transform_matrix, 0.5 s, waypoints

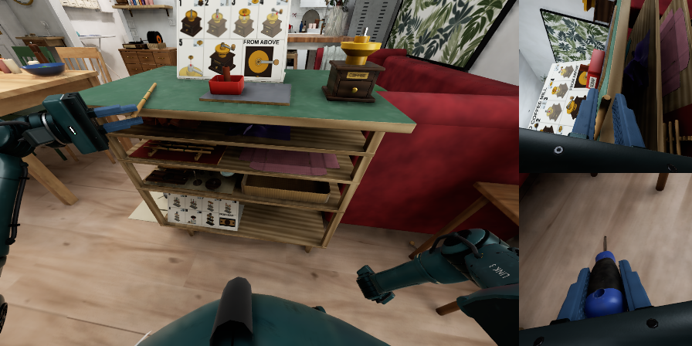R 310 -503 235, 23 -63 -74, -94 -34 -1, 33. L 532 236 855, 45 -89 0, 0 0 -100, 19. Base. Head -6 40. Camera 114 -9 1008, 76 -8 -64, -11 -99 0
right matrix: 0.246 -0.942 0.229 0.310 -0.702 -0.336 -0.628 -0.503 0.669 -0.006 -0.744 0.235; gripper: 0.033
left matrix: -0.892 0.004 0.452 0.532 -0.452 -0.001 -0.892 0.236 -0.004 -1.000 0.002 0.855; gripper: 0.019
base: 0.000 0.000 0.000
head: -0.107 0.700

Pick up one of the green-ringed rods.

right matrix: 0.246 -0.942 0.229 0.310 -0.701 -0.336 -0.629 -0.503 0.669 -0.006 -0.743 0.236; gripper: 0.000
left matrix: -0.461 0.002 0.887 0.532 -0.887 -0.001 -0.461 0.231 0.000 -1.000 0.003 0.853
head: -0.110 0.699
